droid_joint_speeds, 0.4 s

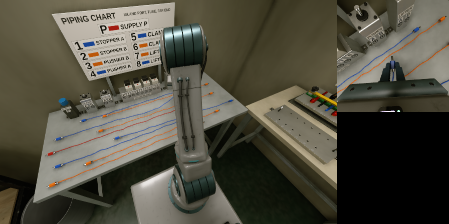R joints 7 26 -16 108 7 23 4, 589 -208 92, 36 -21 -91, -50 -87 0, 13. Torso joints 480. Base. Head -24 49. Camera -6 118 638, 60 -27 -76, -41 -91 0

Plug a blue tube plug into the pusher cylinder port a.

[0.60, 0.05, 0.63, -0.09, 0.16, 0.02, -0.93, 1.00, 0.000, 0.000, 0.000, 0.000, 0.00, 0.00]
